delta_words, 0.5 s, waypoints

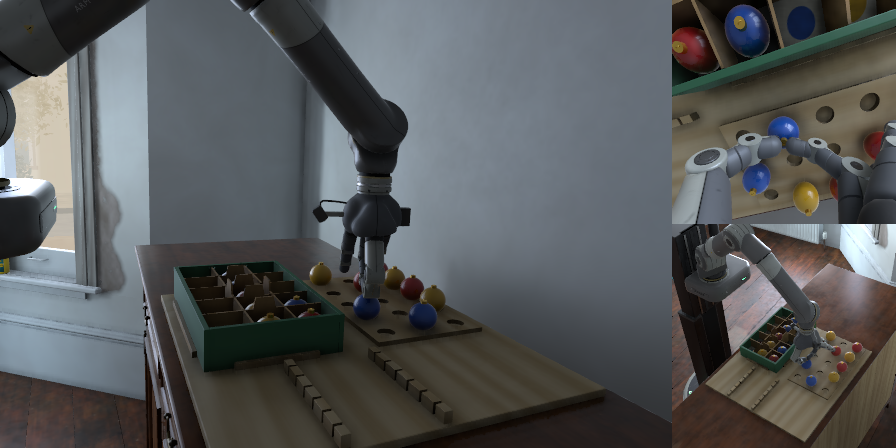R 68 261 830, 0 100 0, -7 0 100, 4, tips 0 -15 158, 30 125 157, 0 12 161, -30 124 157. Base. Camera 1277, 1 17 99, 100 -5 0

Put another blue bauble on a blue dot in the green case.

R up 7 tipaway 0 close 4t500501499i500490508m500495498r500493506 B500500500
